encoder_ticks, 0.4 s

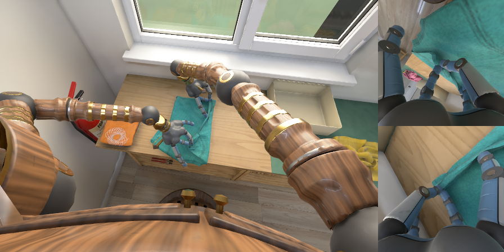R joints -19 72 -123 29 86 -89 -35, 742 -5 875, 0 -62 -79, 1 79 -62, 0, tips 0 -9 180, 116 0 177, 0 8 179, -115 0 177. L joints 62 69 -130 121 65 -37 -26, 437 68 881, -1 -58 -81, 0 81 -58, 0, tips 0 10 178, 116 0 177, 0 -9 182, -115 0 177. Torso joints 485. Base. Camera 102 14 1710, 46 7 -88, 15 -99 0
1832,2867,652,2376,3025,1039,1650,0,0,-9,180,116,0,177,0,8,179,-115,0,177,2753,2831,566,3422,2786,1622,1749,0,0,10,178,116,0,177,0,-9,182,-115,0,177,485,0,0,2048

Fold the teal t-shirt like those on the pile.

1840,2872,652,2394,3023,1038,1660,0,0,20,160,115,0,177,0,-29,149,-115,0,177,2752,2829,567,3422,2784,1620,1752,0,0,-15,161,116,0,177,0,33,148,-116,0,177,485,0,0,2048
